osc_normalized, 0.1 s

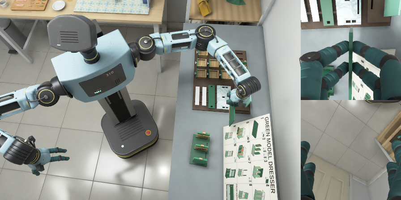R 315 -354 338, 0 0 -100, 0 100 0, 112, tips 19 -66 131, 19 66 131, -19 66 131, -19 -66 131. L 432 532 226, -12 9 -99, 60 80 0, 0, tips 19 7 130, 19 -8 131, -19 -8 131, -19 7 131. Base. Camera 674 15 1261, -40 13 -91, 46 88 -7

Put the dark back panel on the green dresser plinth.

[0.000, 0.000, 0.000, 0.000, 0.000, 0.000, -1.00, 0.000, 0.000, 0.000, 0.000, 0.000, 0.000, 0.000, 0.000, 0.000, 0.000, 0.000, 0.000, 0.070, -0.119, -0.018, 0.000, 0.000, -0.005, 1.00, 0.000, 0.000, 0.000, 0.000, 0.000, 0.000, 0.000, 0.000, 0.000, 0.000, 0.000, 0.000, 0.000, 0.000, 0.000]
